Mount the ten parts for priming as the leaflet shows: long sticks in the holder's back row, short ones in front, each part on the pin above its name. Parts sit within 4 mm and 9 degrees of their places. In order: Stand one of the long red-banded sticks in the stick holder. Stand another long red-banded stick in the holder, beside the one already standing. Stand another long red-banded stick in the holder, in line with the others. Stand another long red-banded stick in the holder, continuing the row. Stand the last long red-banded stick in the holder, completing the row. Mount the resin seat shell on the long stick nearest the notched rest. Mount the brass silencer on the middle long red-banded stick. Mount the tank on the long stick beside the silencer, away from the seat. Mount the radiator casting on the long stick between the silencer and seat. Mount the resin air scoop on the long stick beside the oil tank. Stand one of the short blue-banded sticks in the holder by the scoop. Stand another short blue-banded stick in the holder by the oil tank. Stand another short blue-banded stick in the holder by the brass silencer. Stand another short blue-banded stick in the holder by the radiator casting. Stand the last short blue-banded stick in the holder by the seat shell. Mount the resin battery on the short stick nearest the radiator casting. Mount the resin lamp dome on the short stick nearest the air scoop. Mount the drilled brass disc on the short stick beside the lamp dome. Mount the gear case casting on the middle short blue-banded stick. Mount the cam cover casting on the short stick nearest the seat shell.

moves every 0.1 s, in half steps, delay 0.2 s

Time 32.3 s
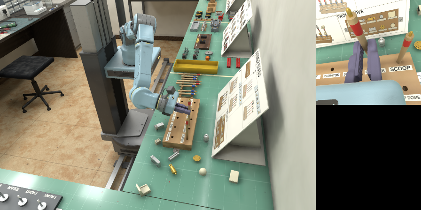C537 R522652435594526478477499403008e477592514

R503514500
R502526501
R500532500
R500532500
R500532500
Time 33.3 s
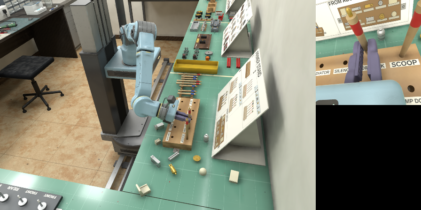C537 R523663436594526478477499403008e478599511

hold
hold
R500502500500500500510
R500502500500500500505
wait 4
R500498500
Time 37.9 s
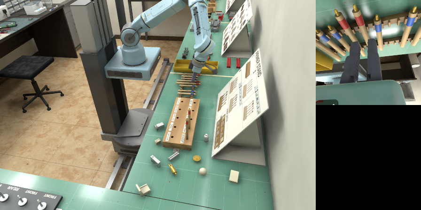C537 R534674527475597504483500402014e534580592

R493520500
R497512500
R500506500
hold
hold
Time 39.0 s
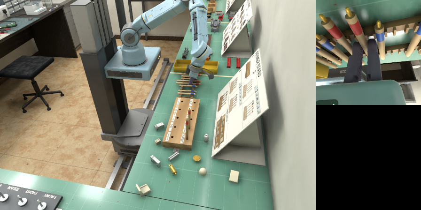C537 R530681528475597505483500402009e536583591

hold
hold
R500486500
R500468497
R492450484497500490500
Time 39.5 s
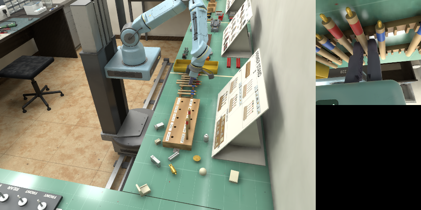C537 R530681528475597505482500402008e536583591

R484438464495500476500
R475430442494502464500
R474432430493502455500
R478442425491502451500
R482450425490502453500
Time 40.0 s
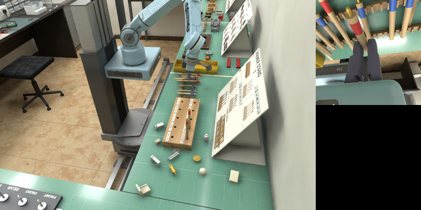C537 R528669522487599502482500402008e525569586

R486458428491502454500
R489464433490500456500
R492468430491500454500
R494470426491502454500
R497472419489502450500
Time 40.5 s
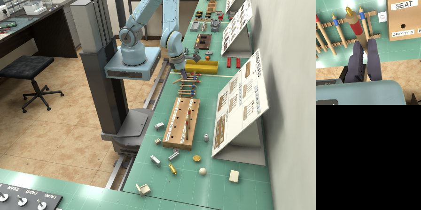C537 R522654500534594493481500402008e503556568

R499476416488502449500e460522422
R502482412489502450500
R506488410489500450500
R508496407489500450500
R512506405490502453500
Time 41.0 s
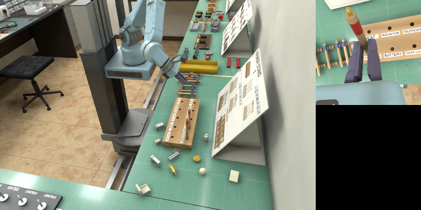C537 R522646478572568484479500402008e491559548

R517518411490502459500
R517528421491502464500
R514534446494500474500
R508532476498500486500
R505518494499500494500
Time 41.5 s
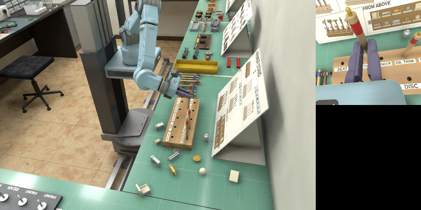C537 R524647456591535479477499403008e483577525

hold
hold
hold
hold
hold
R502514501
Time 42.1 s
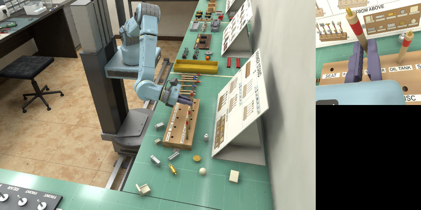C537 R526652450594526478477499403008e482583521

R502526501501500498500
R500534500
R500532500
R500530500
R500526500
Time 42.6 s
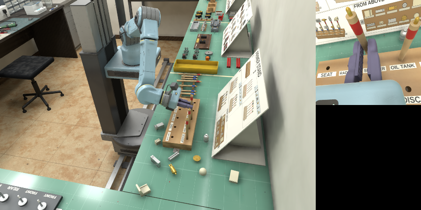C537 R526658450594525478477500403008e482586519

R500518500
R500512500
R500506500
hold
hold
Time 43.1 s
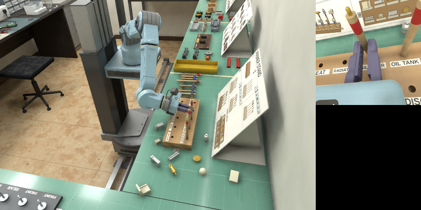C537 R526663450594525478477500403008e483590517

R500502500500500500510
R500502500500500500505
hold
R500498500
hold
R498498499
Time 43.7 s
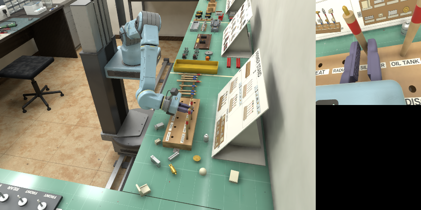C537 R526664450594525478477500403014e483591516

R497498498
R494498498
R486496502
R474492506499500502500
R462486519501500508500
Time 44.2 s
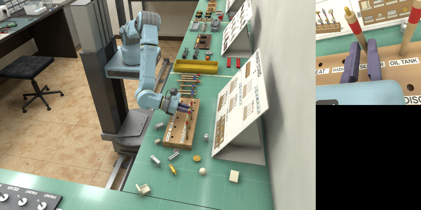C537 R525663450594525478477500403014e482591516

R452478539506500519500
R458468561506498529500
R479468581507498537500
R500474589511498543500e547420588
R515482585511498543500
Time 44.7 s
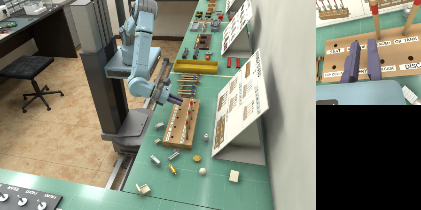C537 R514657460589541479478499403014e480579523

R523490578510498541500
R524494579510498544500
R525498578512498545500
R530502578510498547500
R527506572509500546500
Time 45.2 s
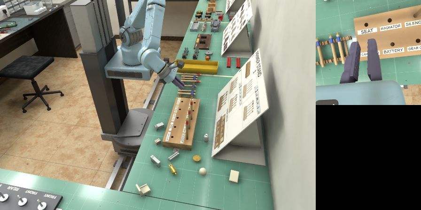C537 R519654483565574486480500402014e492561547

R528508567508500543500
R528512564508498540500
R527514562507498537500
R526516563507500537500
R526520563508500540500
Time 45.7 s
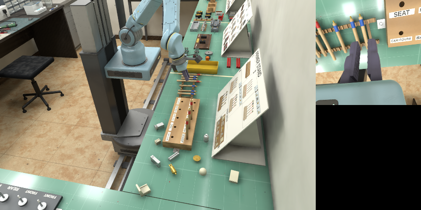C537 R526656502531595494481500402014e506557568

R528526570508498540500
R533536578508498543500
R530544581508498543500
R527554579508498540500
R512552558504500528500
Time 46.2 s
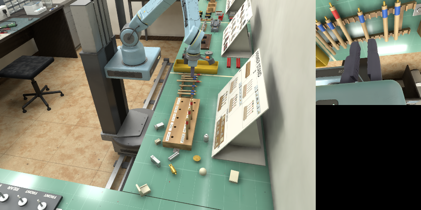C537 R534663522493600501482500402014e523566587

R499540532504500515500
R493524513503500507500
R495510504
hold
hold
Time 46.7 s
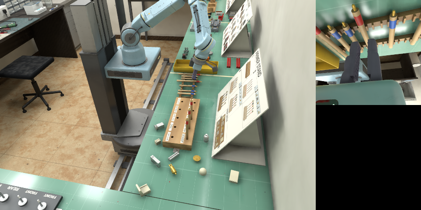C537 R535674533474597504482500402014e534579596

R501500498
R496506499
R486518502
R482528504
R485528504
R492522501
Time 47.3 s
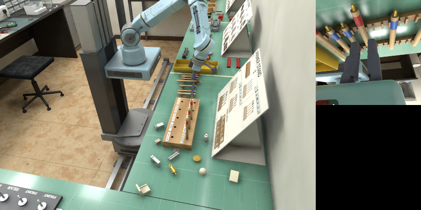C537 R534675533475597504483500402014e534579596

R494516501
R497510500
R500504500
hold
hold
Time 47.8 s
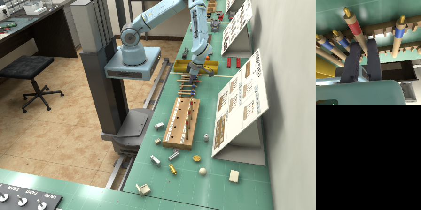C537 R531681533475597504483500402014e536582595

hold
R500500500500500500486
R500500503
hold
hold
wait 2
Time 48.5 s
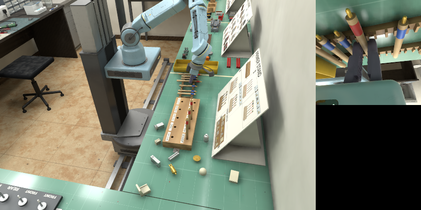C537 R532681534475597504483500402009e536582595

hold
R500484500
R500468497500500497500
R500448480498498486500
R500434458496498475500
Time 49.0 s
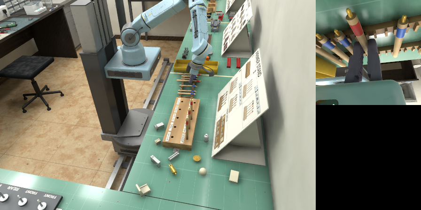C537 R532680534475597504483500402008e535581596

R498426434494498461500
R499428420492496453500
R499438420492496450500e422436434
R501448427492496450500
R500456431494496451500
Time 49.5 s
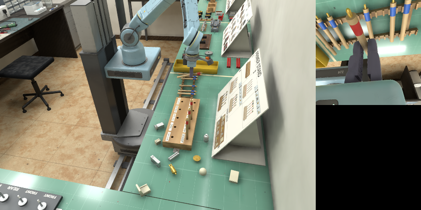C537 R532664523498600500484500401008e520564586

R499458433494496451500
R500460431494496451500
R500462428494496451500
R498464427495496449500
R498468424495496449500
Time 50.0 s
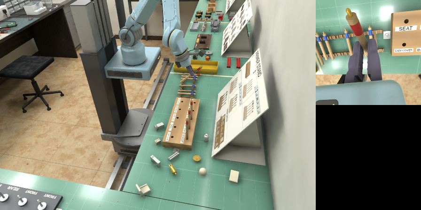C537 R532651503543590495488500401008e501554567

R498476424495496452500
R498482424496496455500
R495494425497496456500
R496508428498496459500
R495534435497498460500
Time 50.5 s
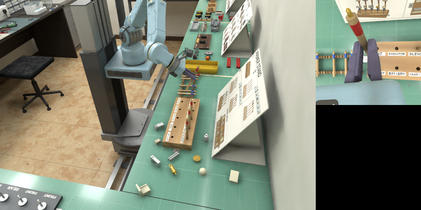C537 R531641480581558493492499400008e489559546

R495552452499498464500
R498552472499498474500
R500538490499500487500
R502522501499500494500
hold
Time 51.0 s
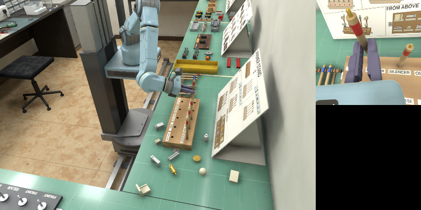C537 R529649465595530494494500400008e482577525

hold
hold
R500512500
R500526500501500498500
R500532500
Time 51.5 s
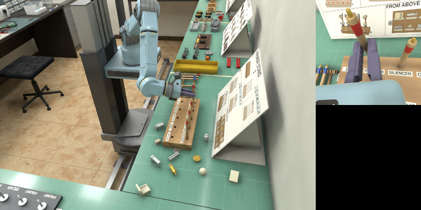C537 R530652465596526494494499400008e482579523

R500532500
R502530501
R500528500
R500520500
R498512499
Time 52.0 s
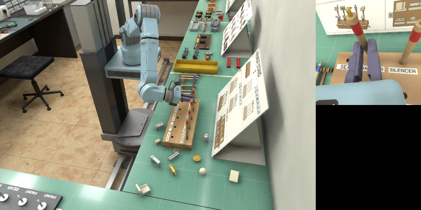C537 R530660465597525495494500400008e482585520

hold
hold
R500502500499500502510
R500502500499500502505
R501498498500500500500
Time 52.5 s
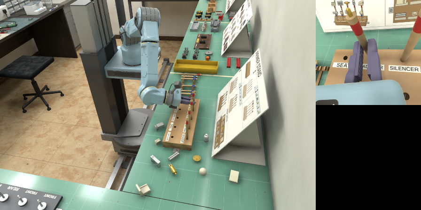C537 R530663465597525495495500400008e482587519

hold
hold
R496498499
R488496499
R480494500
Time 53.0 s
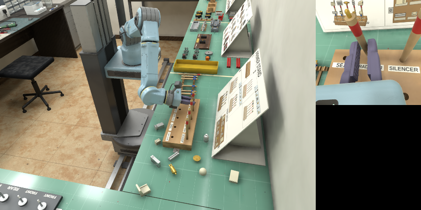C537 R530663465597525495495500400014e482587519

R471490509500498503500
R467482538499490514500
R468472571500484527500e508434547
R481470598499478539500
R494476611498476548500
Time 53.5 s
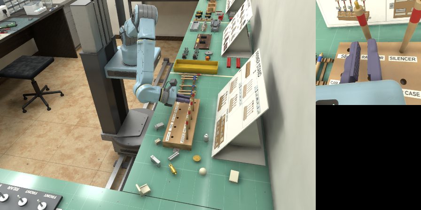C537 R523661468595530497497499400014e479582520

R503484608498480550500
R508490597496484549500
R511496584493488547500
R513500578493494544500
R516502573493498544500
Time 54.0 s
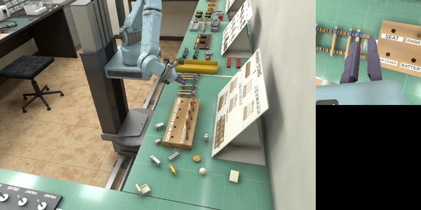C537 R522655495574566512516500401014e489561544

R517506569494500543500
R519508566493504540500
R519508563493506540500
R521510562493508540500
R523514561495512538500
